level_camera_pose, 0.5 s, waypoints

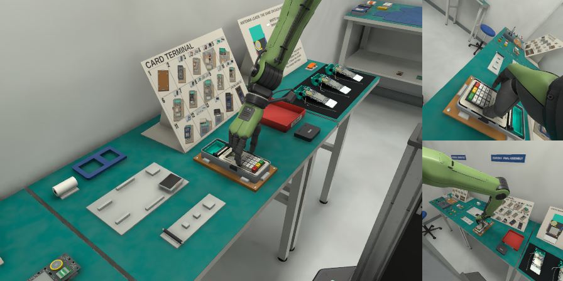R 98 561 741, 0 100 0, -62 0 -78, 36, tips 15 12 125, 15 82 125, 6 44 75, -10 40 66. Base. Camera 1443, 0 57 82, 100 0 0
R524640435500600500438500422036t500500500i500500500m500500500r500500500 B500500500

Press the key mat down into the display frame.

R524642435501600500438500422036
